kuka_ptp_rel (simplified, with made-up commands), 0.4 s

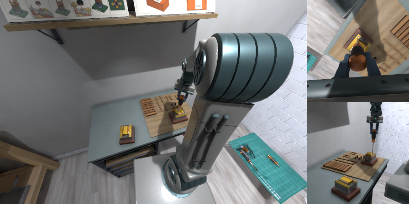R joints -5 5 -24 118 2 57 -162, 424 -118 284, 0 -1 -100, 61 79 -1, 31. Torso joints 588. Base. Camera 2 137 749, 67 -11 -73, -17 -99 0

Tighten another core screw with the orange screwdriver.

PTP_REL {A1 -0.18, A2 -0.14, A3 0.13, A4 1.14, A5 0.04, A6 -1.53, A7 0.13}
GRIP(21.4)
